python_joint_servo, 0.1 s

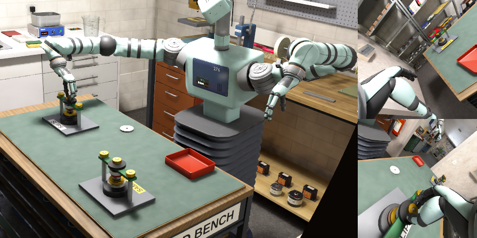R joints 78 68 -56 58 157 -107 -42, 565 -347 139, 1 0 -100, 9 100 0, 22, tips 15 23 104, 20 58 106, 5 57 105. L joints 70 127 -48 111 134 -73 33, 397 460 282, 0 0 -100, -100 0 0, 81, tips 13 10 103, 18 -89 104, 3 -90 105. Torso joints 241. Camera 1547 996 767, -72 -57 -40, -64 76 7
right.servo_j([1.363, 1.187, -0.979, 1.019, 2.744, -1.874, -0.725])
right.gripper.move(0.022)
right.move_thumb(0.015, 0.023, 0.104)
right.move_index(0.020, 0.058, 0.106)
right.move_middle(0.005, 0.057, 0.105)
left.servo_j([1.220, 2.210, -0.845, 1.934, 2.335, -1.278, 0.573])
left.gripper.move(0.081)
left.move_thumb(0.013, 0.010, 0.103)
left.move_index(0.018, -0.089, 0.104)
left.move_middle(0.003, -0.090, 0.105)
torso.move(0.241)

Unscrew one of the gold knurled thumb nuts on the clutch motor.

right.servo_j([1.378, 1.147, -0.959, 0.959, 2.776, -1.984, -0.739])
right.gripper.move(0.024)
right.move_thumb(0.014, 0.021, 0.104)
right.move_index(0.020, 0.058, 0.105)
right.move_middle(0.005, 0.058, 0.105)
left.servo_j([1.222, 2.213, -0.842, 1.933, 2.341, -1.283, 0.573])
torso.move(0.239)
